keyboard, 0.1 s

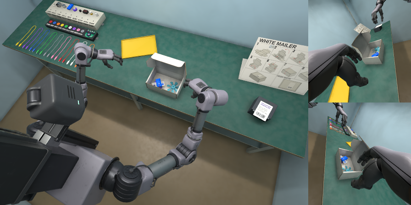R 115 876 426, -22 96 19, -47 -28 84, 58, tips 15 10 124, 24 83 125, 5 83 125, -11 40 66, -27 38 59. L -338 877 637, 29 96 -4, -94 28 -17, 58, tips 14 -10 124, 24 -83 125, 5 -83 126, -11 -40 66, -27 -38 59. Base. Camera 1109, -9 92 38, 99 10 0

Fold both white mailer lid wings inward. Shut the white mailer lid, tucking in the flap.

R> d8 f4 w17 k1 e2 j1 L> d19 f4 w12 k1 q2 x1
